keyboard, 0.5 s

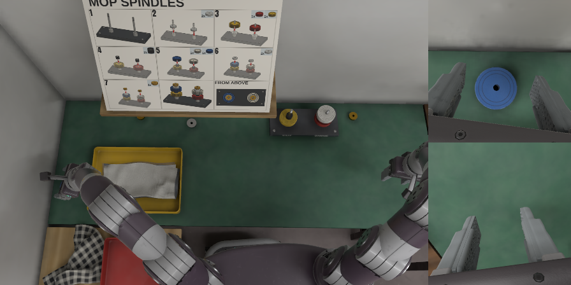R 542 1155 281, 0 100 -1, -98 0 19, 49. L -492 1226 281, -59 80 10, 18 1 98, 78. Base. Camera 1287, 0 95 32, 100 1 0

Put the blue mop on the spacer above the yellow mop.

L> a1 f16
